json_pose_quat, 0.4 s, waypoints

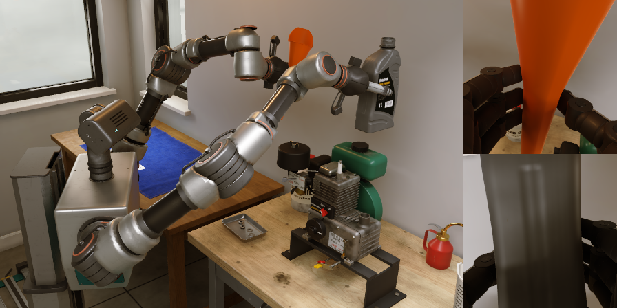R 800 -19 688, 84 43 -34, -45 89 0, 53, tips 0 -35 145, 23 35 146, 0 36 147, -23 37 147. L 617 196 681, 68 68 -28, 71 -70 0, 25, tips 0 22 144, 23 -22 146, 0 -20 146, -23 -20 146. Base. Camera 265 -1275 1060, 10 91 -40, 99 -11 0
{"right": {"position": [0.800, -0.019, 0.688], "rotation": [0.557, -0.193, 0.797, 0.132], "gripper": 0.053, "thumb": [0.000, -0.035, 0.145], "index": [0.023, 0.035, 0.146], "middle": [0.000, 0.036, 0.147], "ring": [-0.023, 0.037, 0.147]}, "left": {"position": [0.617, 0.196, 0.681], "rotation": [0.233, -0.737, -0.307, -0.555], "gripper": 0.025, "thumb": [0.000, 0.022, 0.144], "index": [0.023, -0.022, 0.146], "middle": [0.000, -0.020, 0.146], "ring": [-0.023, -0.020, 0.146]}, "base": [0.000, 0.000, 0.000]}

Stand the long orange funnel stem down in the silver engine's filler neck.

{"right": {"position": [0.799, -0.019, 0.690], "rotation": [0.558, -0.192, 0.796, 0.132], "gripper": 0.038, "thumb": [0.000, -0.008, 0.137], "index": [0.023, 0.020, 0.144], "middle": [0.000, 0.020, 0.144], "ring": [-0.023, 0.022, 0.144]}, "left": {"position": [0.615, 0.196, 0.681], "rotation": [0.232, -0.737, -0.307, -0.556], "gripper": 0.010, "thumb": [0.000, 0.001, 0.136], "index": [0.023, -0.008, 0.141], "middle": [0.000, -0.007, 0.142], "ring": [-0.023, -0.008, 0.141]}, "base": [0.033, -0.053, -0.041]}
